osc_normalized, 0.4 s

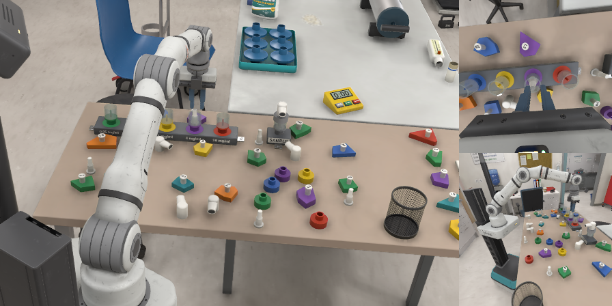R 713 225 121, 1 0 -100, 48 -88 1, 20. Base. Camera -646 -695 1109, 70 41 -58, 54 -84 5

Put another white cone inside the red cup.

[0.199, -0.404, 0.004, 0.001, -0.002, 0.446, 0.49, 0.000, 0.000, 0.000]
